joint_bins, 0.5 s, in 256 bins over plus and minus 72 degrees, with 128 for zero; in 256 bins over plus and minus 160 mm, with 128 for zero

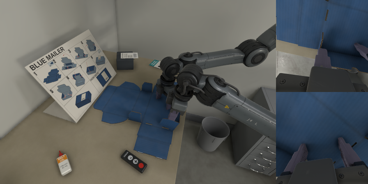R joints 32 -13 -21 54 -11 -88 -13, 556 6 15, 0 0 -100, 76 -65 0, 76. L joints 10 0 -15 98 3 -102 16, 497 151 80, 12 1 -99, 7 -100 0, 0. Torso joints 539. Base. Camera 499 599 582, 24 -71 -66, -94 -33 2

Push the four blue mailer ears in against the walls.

128 128 128 127 128 128 128 206 132 129 136 127 126 141 121 1 128 128 128 128
